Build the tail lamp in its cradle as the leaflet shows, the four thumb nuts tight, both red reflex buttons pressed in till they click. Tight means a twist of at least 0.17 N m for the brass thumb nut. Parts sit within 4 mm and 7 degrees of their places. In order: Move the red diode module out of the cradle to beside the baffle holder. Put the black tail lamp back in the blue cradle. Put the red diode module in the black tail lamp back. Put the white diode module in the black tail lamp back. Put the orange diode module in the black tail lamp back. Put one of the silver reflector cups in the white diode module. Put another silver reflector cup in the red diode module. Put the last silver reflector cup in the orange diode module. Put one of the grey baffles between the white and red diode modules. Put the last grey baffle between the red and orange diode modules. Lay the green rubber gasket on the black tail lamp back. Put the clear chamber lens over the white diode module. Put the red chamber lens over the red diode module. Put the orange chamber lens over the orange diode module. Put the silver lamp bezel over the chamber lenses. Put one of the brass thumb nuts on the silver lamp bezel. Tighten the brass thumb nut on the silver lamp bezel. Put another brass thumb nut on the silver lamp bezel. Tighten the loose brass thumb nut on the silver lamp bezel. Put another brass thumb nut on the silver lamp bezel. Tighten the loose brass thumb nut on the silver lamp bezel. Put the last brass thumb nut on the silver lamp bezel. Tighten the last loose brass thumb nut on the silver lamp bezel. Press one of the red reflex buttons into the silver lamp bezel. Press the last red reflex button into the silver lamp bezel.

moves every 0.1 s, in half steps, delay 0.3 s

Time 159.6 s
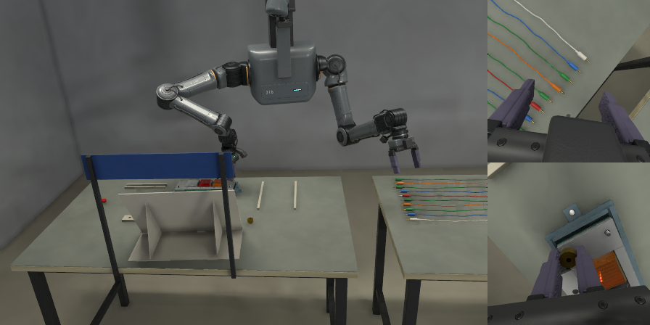C524 R468729717500600500439500421024e402626728 L651698645516591461407500462094e612692740

R500500500500608500500
R500500500500608500500
R500500500500608500500
R500500500502608499500e502498499
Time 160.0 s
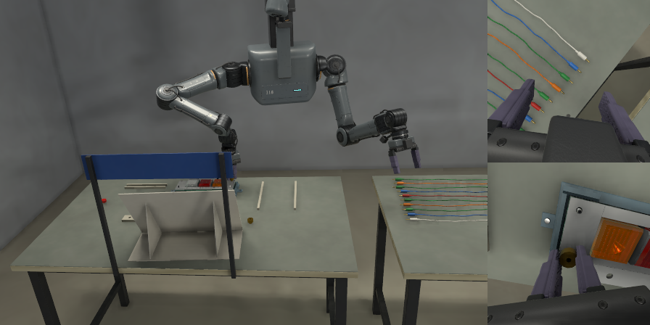C524 R468729716500600500400500492024e402627729 L651698645516591461407500462094e612692740

R500500500502608499500
R500500500501608502500
R500500500501610502500
R500500500500608500500
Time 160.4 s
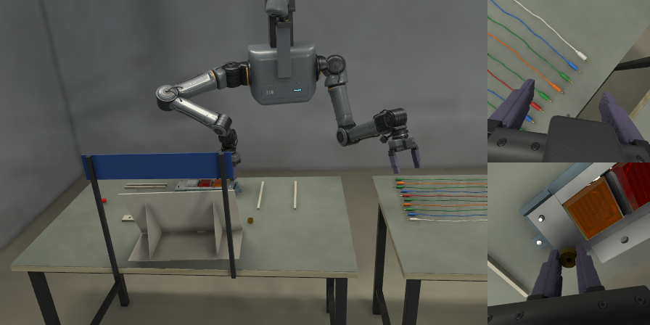C524 R468729716501600500427500568024e402627729 L651698645516591461407500462094e612692740

R500500500500608500500e499496498
R500500500500608500500
R500500500500608500500
R500500500500608500500
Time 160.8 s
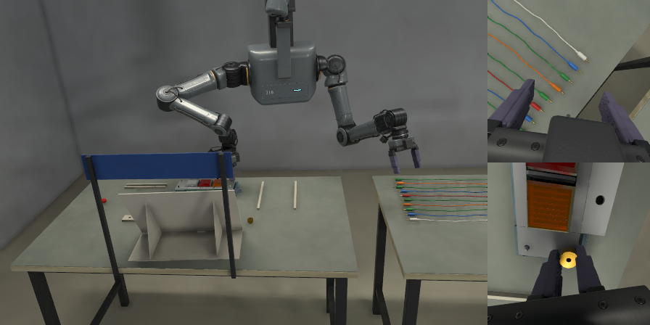C524 R468729716500600500502500600023e402628730 L651698645516591461407500462094e612692740

R500500500502608499500
R500500500502608499500
R500500500500608500500e500500500
R500500500500604500515
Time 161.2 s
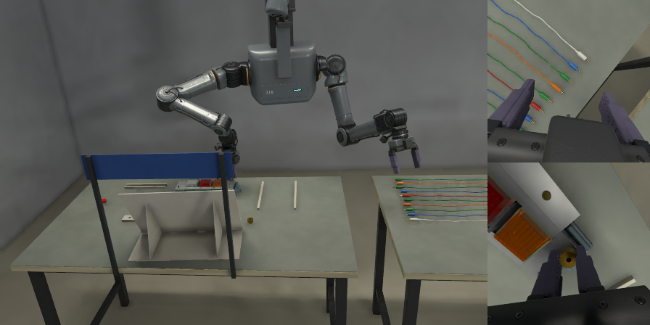C524 R468729716500600500575500566023e402629730 L651698645516591461407500462094e612692740

R500500500500578500508
R500500500500548500500
R500500500500522500500
R500500500500506500500
